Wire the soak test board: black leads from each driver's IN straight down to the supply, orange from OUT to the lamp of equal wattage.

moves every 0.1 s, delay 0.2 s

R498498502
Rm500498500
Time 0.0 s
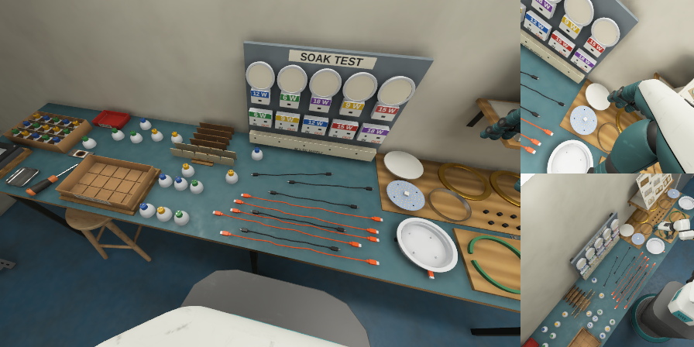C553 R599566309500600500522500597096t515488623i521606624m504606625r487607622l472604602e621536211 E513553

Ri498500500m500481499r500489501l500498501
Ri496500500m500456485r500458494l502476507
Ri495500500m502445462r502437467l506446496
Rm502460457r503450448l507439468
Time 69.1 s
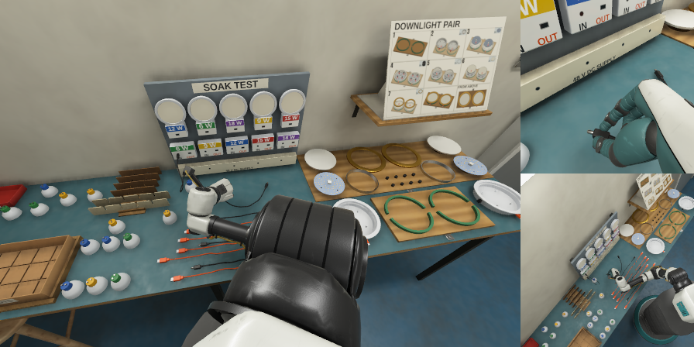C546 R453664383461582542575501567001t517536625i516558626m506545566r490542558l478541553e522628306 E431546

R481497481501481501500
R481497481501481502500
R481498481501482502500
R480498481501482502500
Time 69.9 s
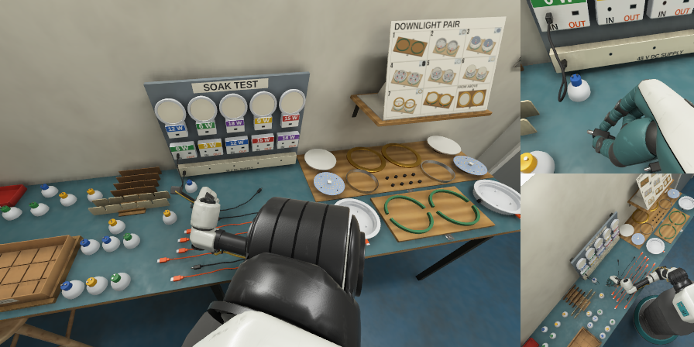C546 R436662367441579517529501596001t517536625i516558626m506545566r490542559l478540553e529629299 E431546

R480509482501482502500t500508498i501491497
R481514482501482502500t501510497i502490496m500500499r500501499l501501499
R483520485501485501500t501511497i502489496m500500498r500501498
R485524489501488501500t501513496i502488496l500501498
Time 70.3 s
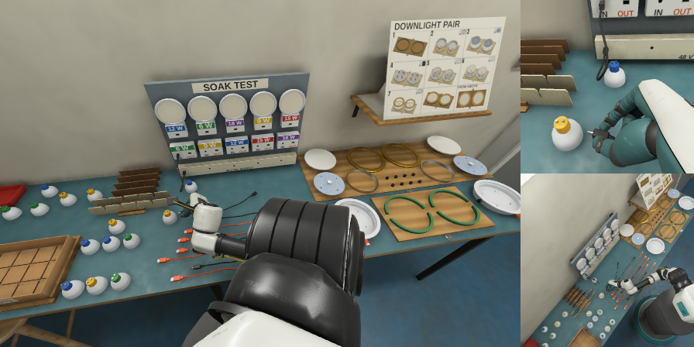C546 R427665359436577501502500600001t517535625i516558626m506545566r490542559l478540553e529630296 E431546

R490523493500493500500t501511496i502489496m500500498
R495517496499496500500t501512496i502488496r499501499
R498509498t501511497i502489496
Rt501507498i501493498
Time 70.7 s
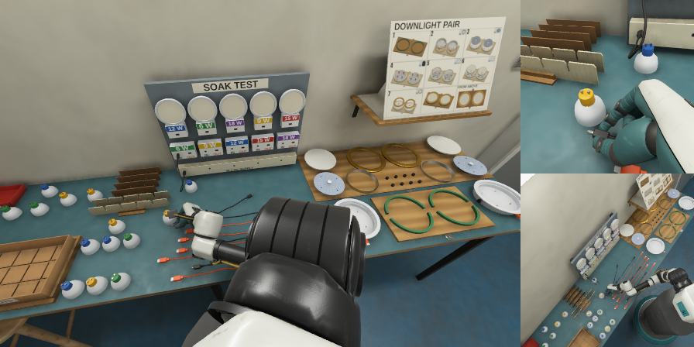C546 R421675354436576490484499599000t517536625i516558626m506545564r490543557l478542551e525632293 E431546

Ri501492498m500500501r500499501l501500501
Rt500507498i500493498
Rt500506498i500495498
Rt500502499i500498499r500501499l500500499
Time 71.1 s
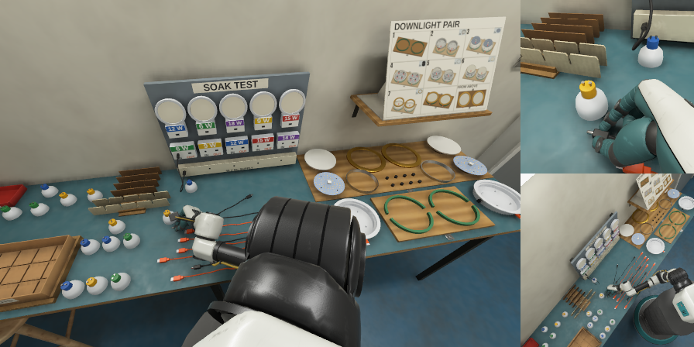C546 R421677353436576489482500598001t517535625i516558626m506545563r490543556l478542551e524632293 E431546

Rt500499500i500501500m500500499
Rt500497500i500503500
Rt500495500i500506500
Rt499491500i499511500m500501503r500499502l500500503
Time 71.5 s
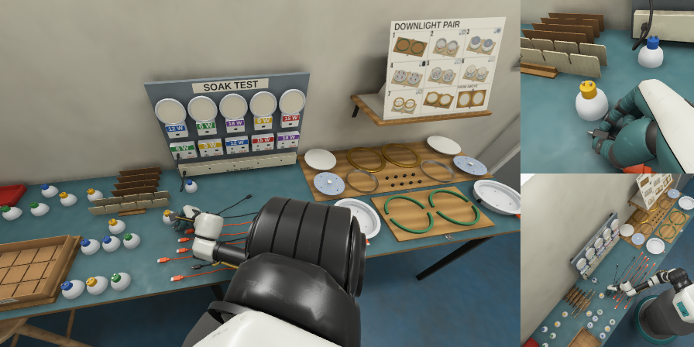C546 R421677353436576489482500598002t517534625i516558626m506545564r490543556l478542551e524632293 E431546

Rt498491500i499511500m500500505r500497504l500499503
Rt498492499i499509499m500499504r500498507l501498506
Rt498495499i499506499m500498507r500500504l500499504
Rt498497500i499503500r500500502l500500503
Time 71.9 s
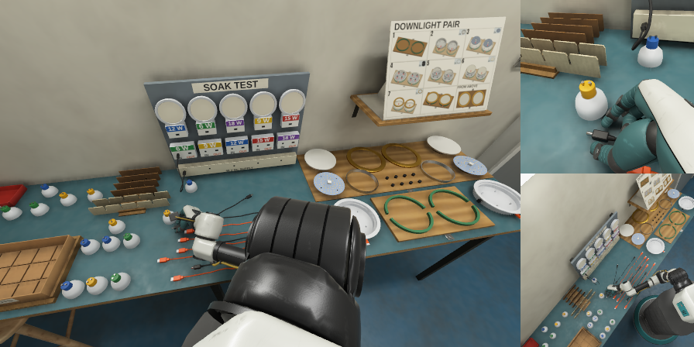C546 R421677353436576489482500598014t517527625i516566625m506545566r490542558l478541553e524632293 E431546

Rt498502501i499500501m500500505r500499504l501499503
Rt499503501i500499501
Ri500497500
Rt500504499
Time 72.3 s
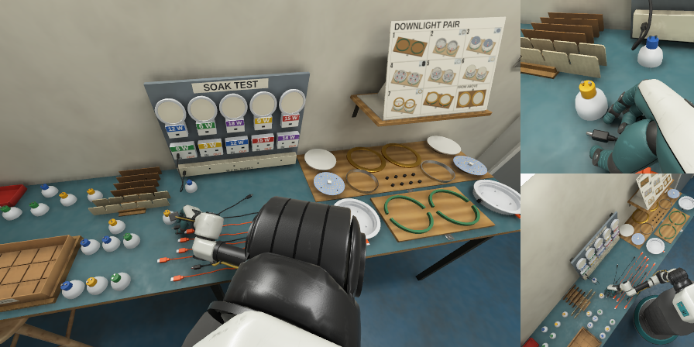C546 R421677353436576489482500598018t516524624i515571625m506543573r490541563l478540558e524632293 E431546

Rt500509498i501491498m500500498r500501498l500501498
Rt500513496i502488497m500500497r500500497l500500497
Rt500511497m500500497r500500497l501500497
R498498499t500507498i501494498m500500497r500500497l501500497
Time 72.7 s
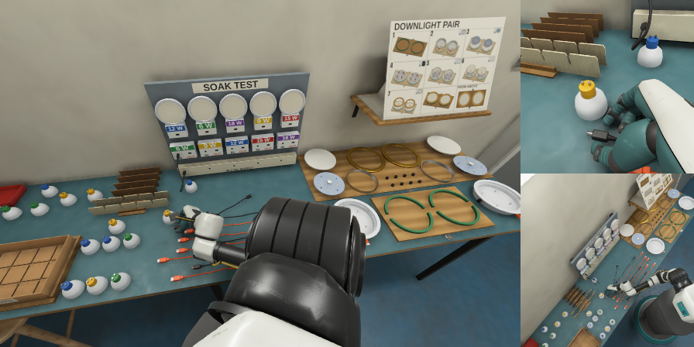C546 R421677353436576489482500598009t516530623i516565624m507544573r490540565l479539558e524632293 E431546

R499496499t499490503i498508503m500500502r500500502l500500502
R499494499t499488503i498509503m500499503r500500502l500500502
R500491500i498509503
R499484500t499497500i499502500m500500502r500500502l500500502
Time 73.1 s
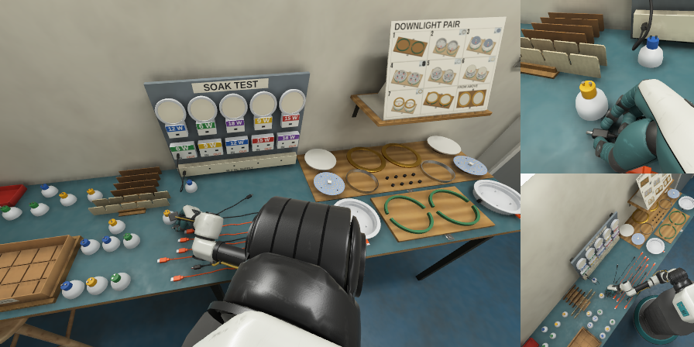C546 R421677353436576489482500598007t516532623i516564625m507543571r490540564l479539557e524632293 E431546

R499479499t500501500i500499500
R499475499i500498499
R500476499
R500481499
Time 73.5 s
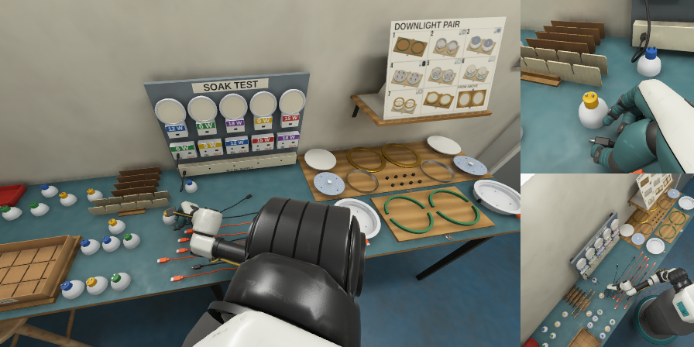C546 R421670353436576489482500598014t515526625i515568626m507543574r490540566l479539560e526631294 E431546

R499488499
R499494499
hold
hold
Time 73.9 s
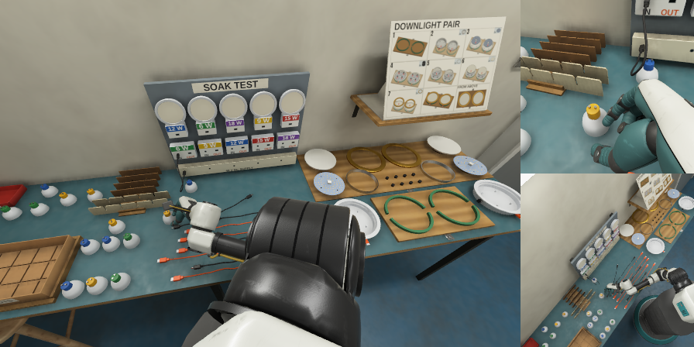C546 R421664353436576489482500598013t515526625i515567625m507543574r490540566l479539560e527630297 E431546

hold
hold
hold
R499499500
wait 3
R498499498498503499500
R497499496495505498500
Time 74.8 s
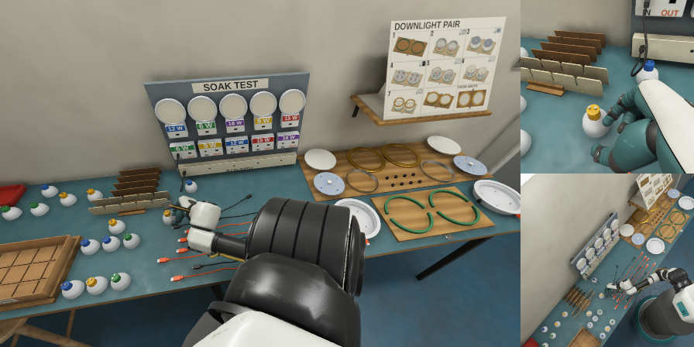C546 R421664353436576489482500598013t515526625i515567625m507543574r490540566l479539560e527630297 E431546

R495499493492507497500
R494499492490509497500
R493499491488511496500
R493499491487512496500
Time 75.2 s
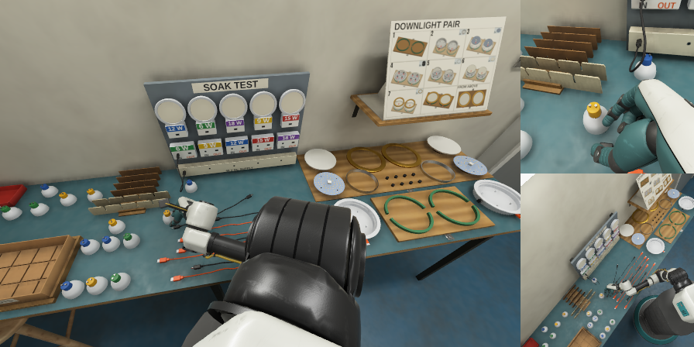C546 R420664352437577488489507599013t515526625i515567625m507543574r490540566l479539560e524631295 E431546

R493499491487512495500
R493499490487512495500
R493499490488511495500
R494498490488511495500
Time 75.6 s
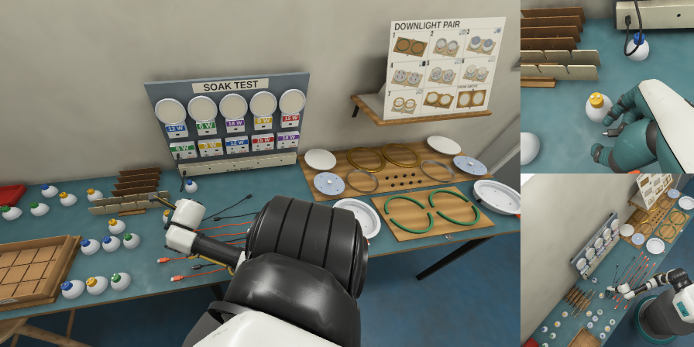C546 R417664349439578484506525597013t515526625i515567625m507543574r490540566l479539560e515633292 E431546

R494498490487512495500
R493498490487512495500
R493498490487512495500
R494498490488511495500
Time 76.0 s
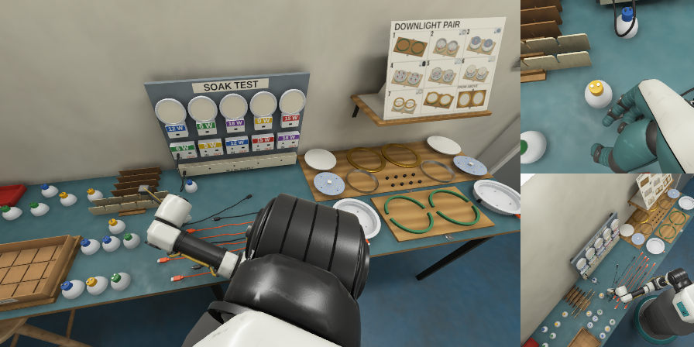C546 R415664344441578480525541588013t515526625i515567625m507543574r490540566l479539560e505634291 E431546

R494498490488511495500
R494498490489510495500
R496498492491508496500
R497498494494506497500
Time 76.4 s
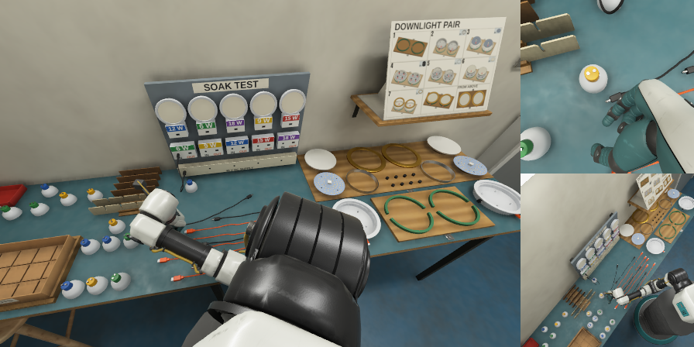C546 R412664340443578475542554573013t515526625i515567625m507543574r490540566l479539560e496633291 E431546

R498498497
R499498498499501500500
hold
hold
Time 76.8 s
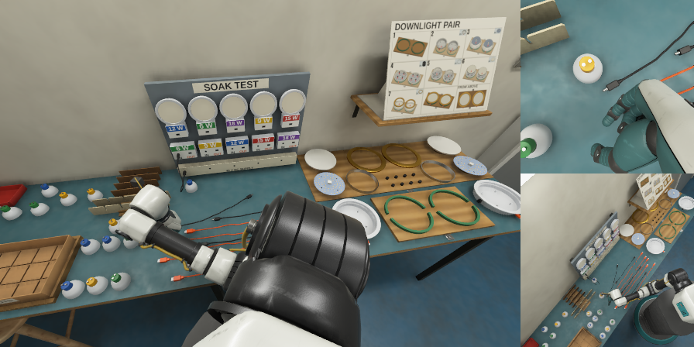C546 R411664338444578473551558563013t515526625i515567625m507543574r490540566l479539560e491632292 E431546

hold
hold
B501500497
B504502487
B509504472
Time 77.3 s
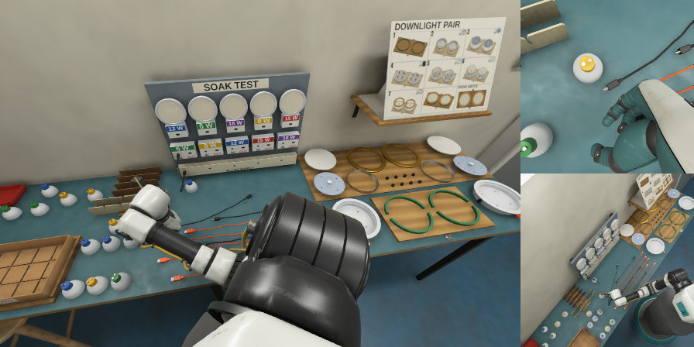C546 R411664338444578473551559563013t515526625i515567625m507543574r490540566l479539560e491632292 E431546

R499499499 B514505458
B518507445
B520508436
B522508431
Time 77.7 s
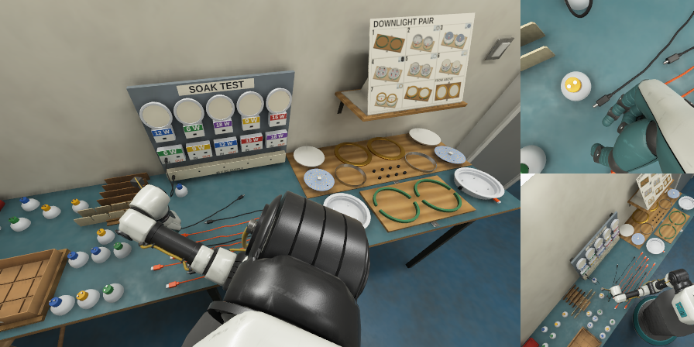C546 R410663338444578473551559563013t515526625i515567625m507543574r490540566l479539560e490632292 E431546

B523508428
B524509426
B523508430
B521507437
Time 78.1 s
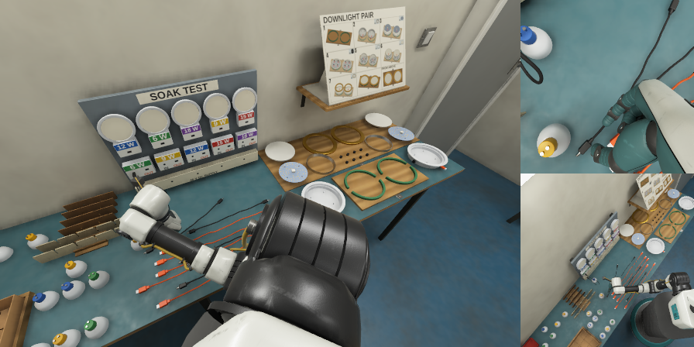C546 R411664338444578473551559563013t515526625i515567625m507543574r490540566l479539560e490632292 E431546

B517506446
B513505457
B509504470
B504502486
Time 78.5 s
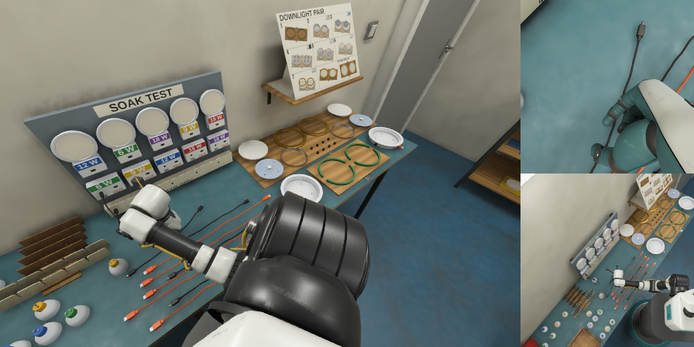C546 R411664338444578473551559563013t515526625i515567625m507543574r490540566l479539560e491632292 E431546

hold
hold
hold
hold
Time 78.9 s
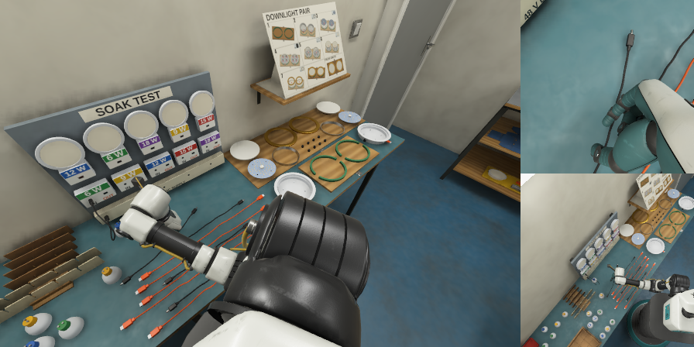C546 R411664338444578473551559563013t515526625i515567625m507543574r490540566l479539560e491632292 E431546

hold
E513501
E539504
E571508
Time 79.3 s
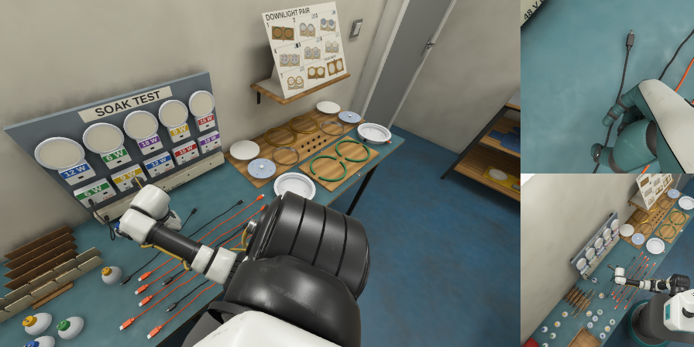C546 R411664338444578473551559563013t515526625i515567625m507543574r490540566l479539560e491632292 E431546

E597512
E605513
E593511
E563507
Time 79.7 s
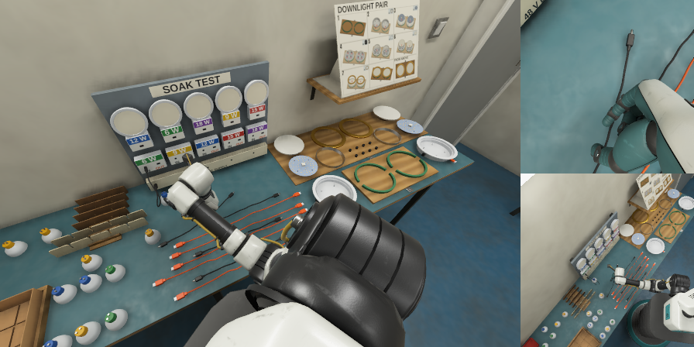C548 R447663359438578491567559545013t515526625i515567625m507543574r490540566l479539560e509631291 E448548

hold
hold
hold
hold
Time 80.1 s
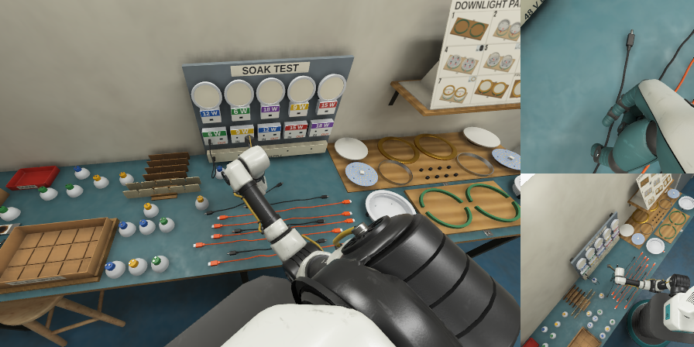C550 R483662368438578508577559525013t515526625i515567625m507543574r490540566l479539560e525631286 E464550

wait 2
R499498499502496500500
R497497499505492500500
R496496499507489500500
R495496499508487500500
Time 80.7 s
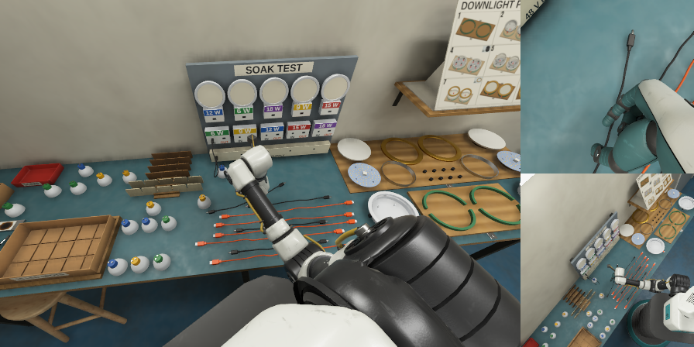C550 R484662368438578507576559527013t515526625i515567625m507543574r490540566l479539560e526631286 E464550

R495495500509485499500
R494495499510484499500
R493495499510484500500
R493495499510484500500
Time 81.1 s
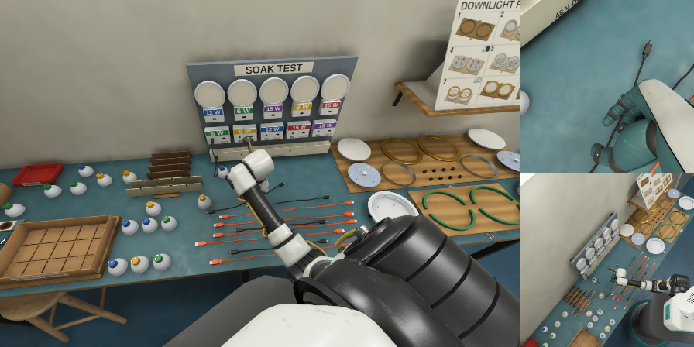C550 R483661369437578504570554547013t515526625i515567625m507543574r490540566l479539560e527632283 E464550

R494495499511484499500
R493495499511484499500
R493495499510484499500
R493495499510484500500
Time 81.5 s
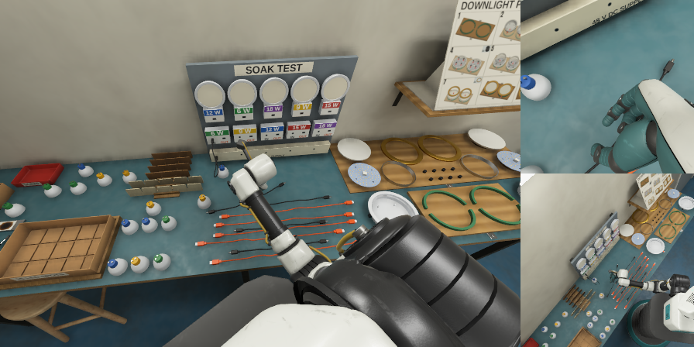C550 R480660368437578501556545570013t515526625i515567625m507543574r490540566l479539560e529633279 E464550

R493495499511484500500
R493495498511484499500
R492494498510484499500
R492495498510484499500
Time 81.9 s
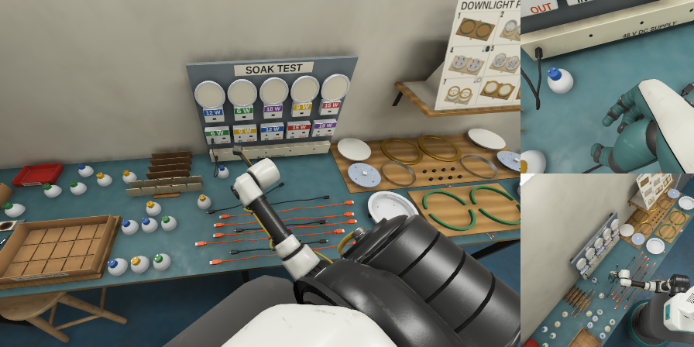C550 R477658368438578498538532587013t515526625i515567625m507543574r490540566l479539560e532633276 E464550

R492495498511485499500
R493495498511485499500
R492494498511484499500
R492494498511484499500
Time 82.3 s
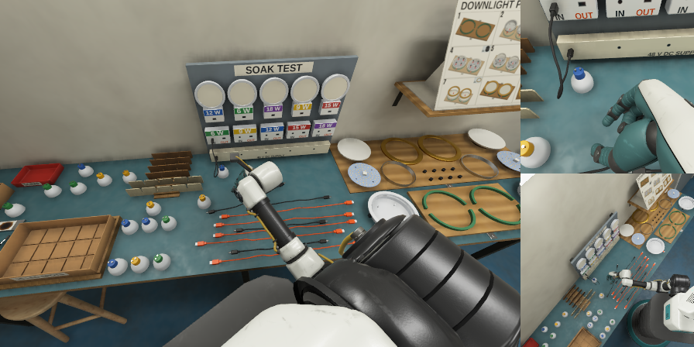C550 R474657368440580496517517597013t515526625i515567625m507543574r490540566l479539560e535633275 E464550

R492495498511485499500
R493496497511485499500
R493495497511485499500
R492495497512484499500
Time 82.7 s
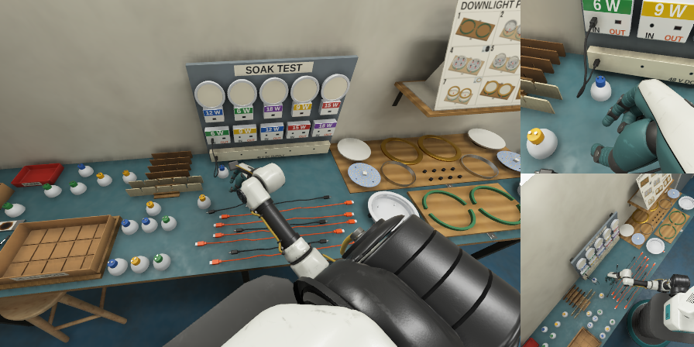C550 R471655367443582495494501600013t515526625i515567625m507543574r490540566l479539560e537633275 E464550

R492495497512485499500
R492495497511485499500
R492494497511485499500
R492495497512485499500
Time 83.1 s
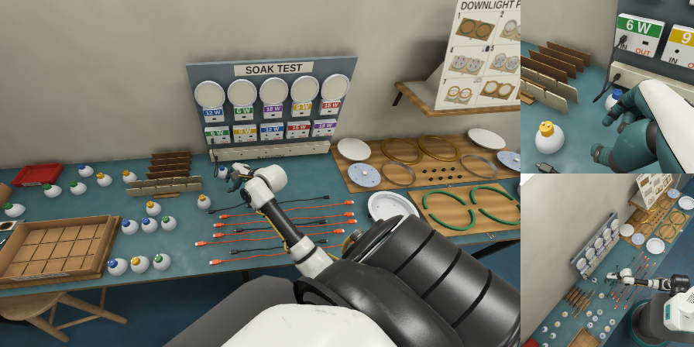C550 R468653366445584497471485595013t515526625i515567625m507543574r490540566l479539560e540633275 E464550

R492495496512485499500
R493495496512485499500
R493495497512485499500
R492496497512485499500
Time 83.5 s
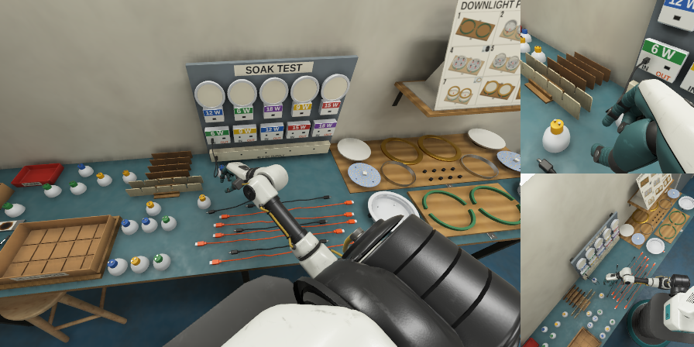C550 R465652365447585499451470582013t515526625i515567625m507543574r490540566l479539560e543632278 E464550

R492496496512485499500
R493496496512486500500
R493496496512486500500
R494496496513485499500
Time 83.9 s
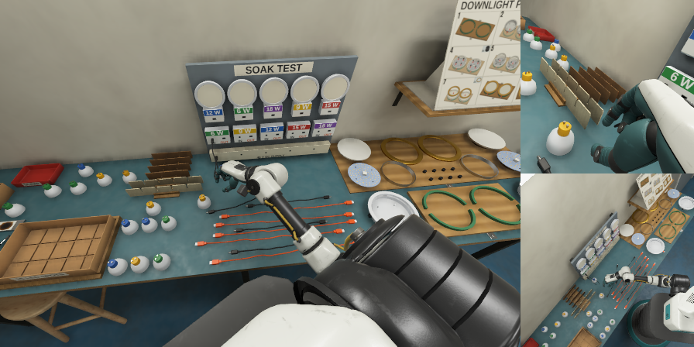C550 R462650364448586503434458563013t515526625i515567625m507543574r490540566l479539560e545631281 E464550

R494496495513485499500
R493496495513486500500
R494497496512486500500
R494497496512485500500
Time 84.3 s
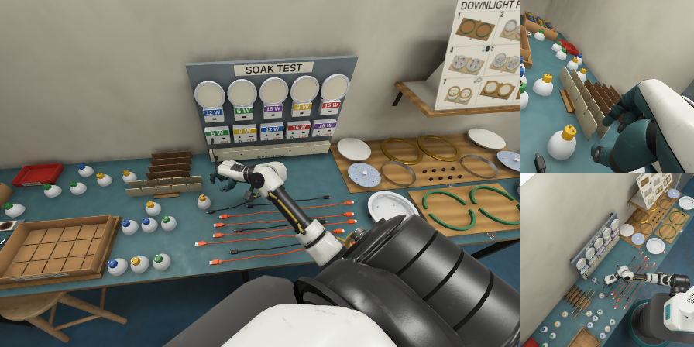C550 R460649363448585508423449539013t515526625i515567625m507543574r490540566l479539560e546630284 E464550

R495497496513485500500
R495497495513486500500
R495498495513486500500
R495497495513486500500
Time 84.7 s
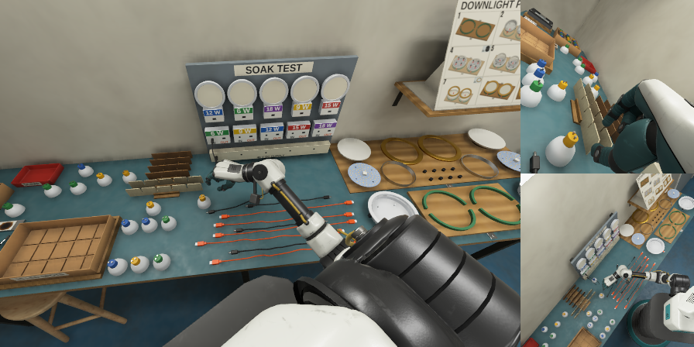C550 R457648361446583512418445512013t515526625i515567625m507543574r490540566l479539560e547628289 E464550

R496497496513486501500
R496499496512485501500
R496499496512485501500
R497499496513486501500
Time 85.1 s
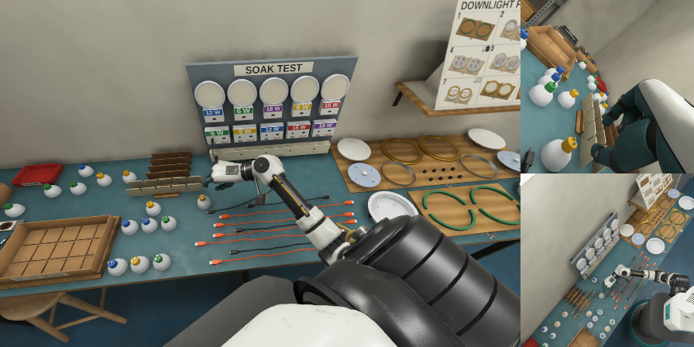C550 R456648360442580516418444485013t515526625i515567625m507543574r490540566l479539560e546627292 E464550

R497499496513486501500
R497499496513486502500
R498500496512486502500
R498500496512485502500
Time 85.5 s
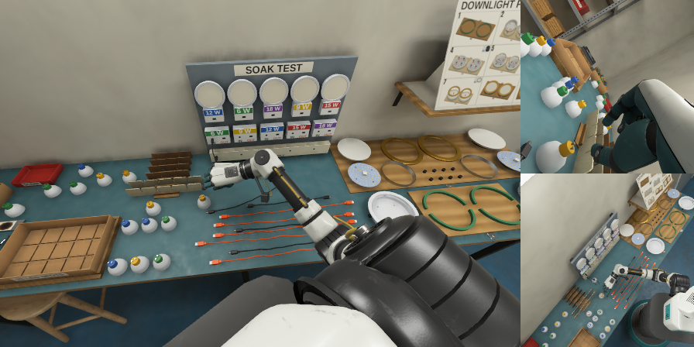C550 R454648358438576518425449458013t515526625i515567625m507543574r490540566l479539560e544625296 E464550

R498501496513485501500
R498501496513486502500
R499502496512486502500
R499503496512486502500
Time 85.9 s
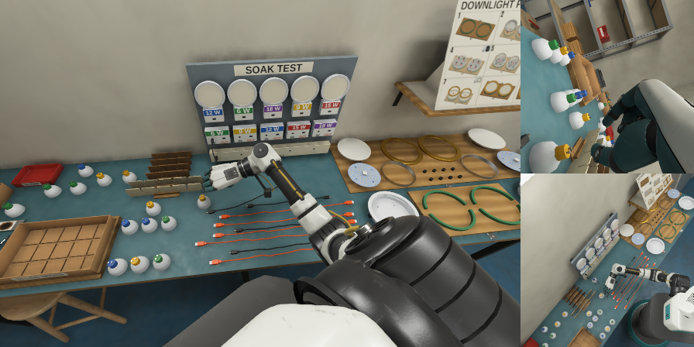C550 R453648357431571518438457434013t515526625i515567625m507543574r490540566l479539560e541624300 E464550

R499504497512486502500
R499504497513486502500
R500505497513486502500
R500506496512486502500
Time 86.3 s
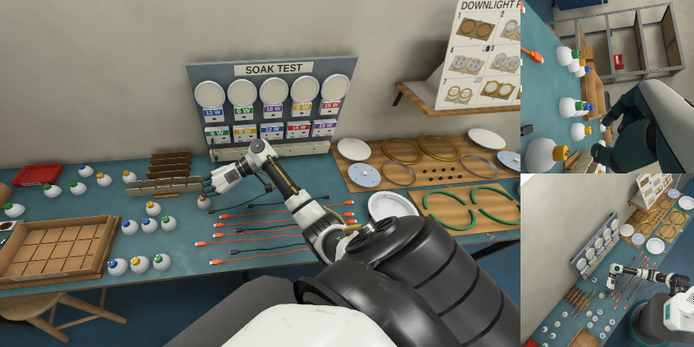C550 R453650356426565516455469416013t515526625i515567625m507543574r490540566l479539560e537623302 E464550

R500508496512485502500
R500510496512486502500
R500512496511487502500
R500514496510489502500
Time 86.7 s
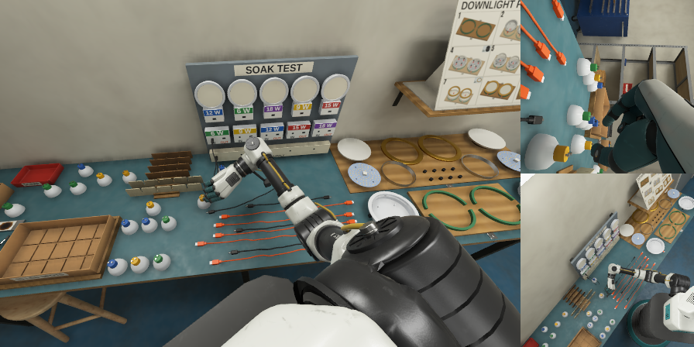C550 R453653355421560511475484404013t515526625i515567625m507543574r490540566l479539560e532622305 E464550

R500515497508492501500
R501514497505495500500
R501508498503497500500
hold
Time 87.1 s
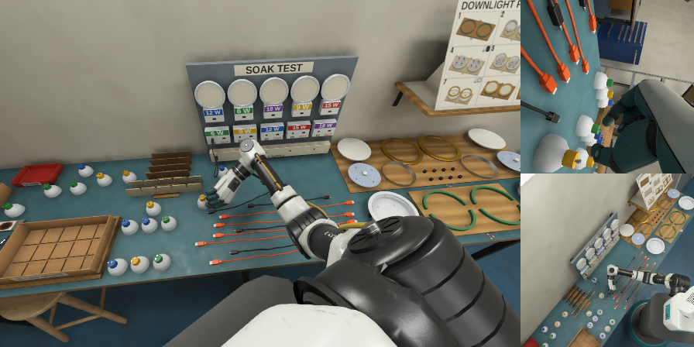C550 R453659353417556506491498400013t515526625i515567625m507543574r490540566l479539560e527622305 E464550

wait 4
R500499498
hold
R500498498
hold
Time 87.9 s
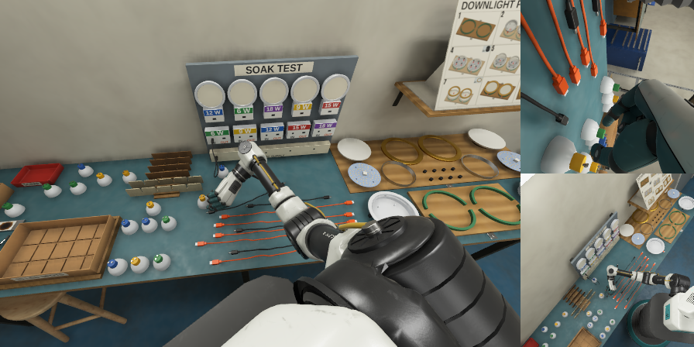C550 R453662353417556505494500400013t515526625i515567625m507543574r490540566l479539560e526622305 E464550

hold
R500509498500502500500t500499500i500501500
R500521498500503500500
R500528498500503500500
R499528499500503500500
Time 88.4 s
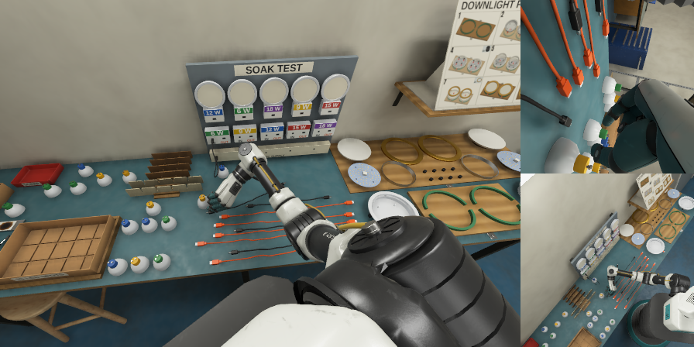C550 R453665353417556506492500400014t515526625i515567625m507543574r490540566l479539560e526622305 E464550

R499523499
R500515498
R500507499
R500501499
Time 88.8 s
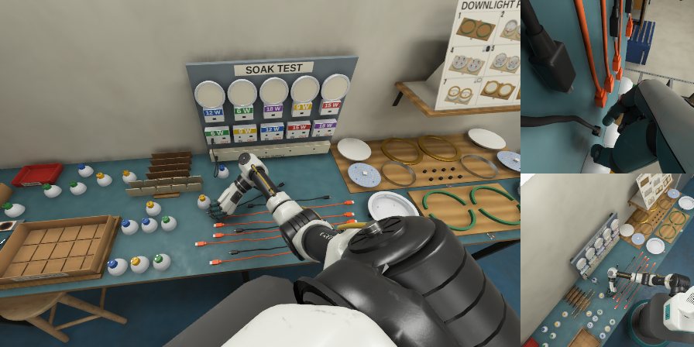C550 R453676353417556509489500401015t515526625i515568625m507543574r490540566l479539560e523622304 E464550

hold
Rt502500500
Rt502506500i501495500
hold
hold
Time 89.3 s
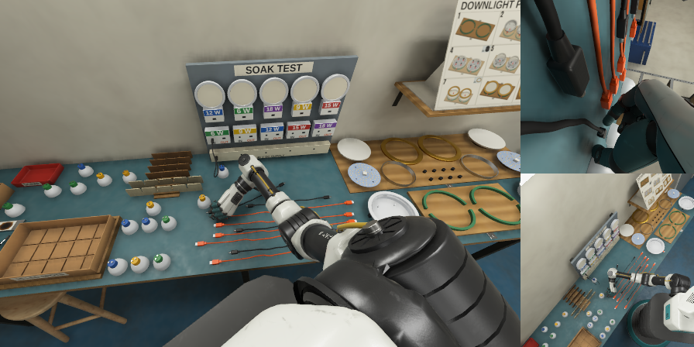C550 R453677353417556509489500401015t514526625i515568625m507543574r490540566l479539560e523621305 E464550

Rt501506500i501494500
Rt501506500i501494500
Rt501506500i501493500
Rt501506499i501491499
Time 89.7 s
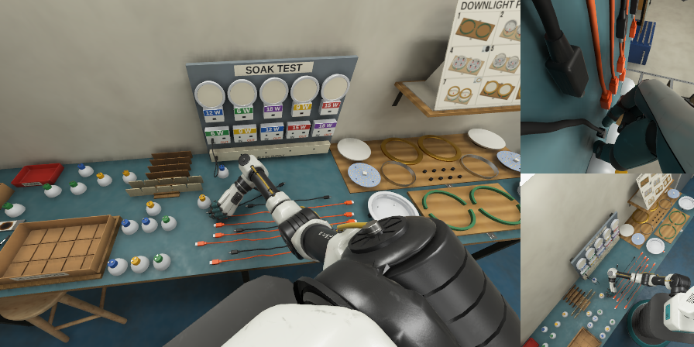C550 R453677353417556509489500401007t514532625i515566626m507543574r490540566l479539560e523621305 E464550

Rt501506500i502490499
Ri502489499
Rt501505498i502489497r500500499l500500499
Rt502511495i503483494m500500497r500500497l500500497
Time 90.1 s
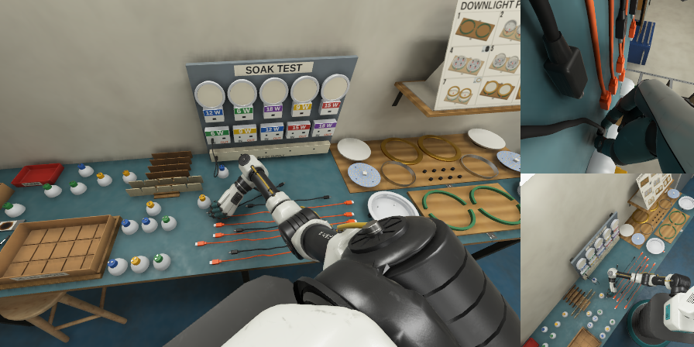C550 R453677353417555509489499401001t515537625i515563627m507543574r490540566l479539560e523621305 E464550

Rt502517493i504478491l501500497
R500499500m500500497r500500497
R502489501i504478492m500500497r500500497l501501497
R504476502500501500500m500500497r500500497
